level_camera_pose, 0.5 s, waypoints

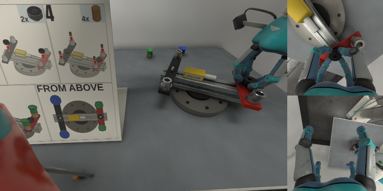R 489 -103 90, 0 100 0, -83 0 56, 126, tips 0 -73 123, 72 0 123, 0 72 123, -72 0 123. L 264 159 213, 0 100 0, 22 0 98, 26, tips 0 18 123, 18 0 122, 0 -21 123, -21 0 123. Base. Head 34 46. Camera 257, 0 72 70, 100 0 0
R622474273500600500417500556126t500500500i500500500m500500500r500500500 L566540303500600500522500598026t500500500i500500500m500500500r500500500 B500500500 E500500

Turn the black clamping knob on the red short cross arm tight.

R622474272500600500417500556126 L566540303500600500599500517011t500483490i476500486m500525486r525500487
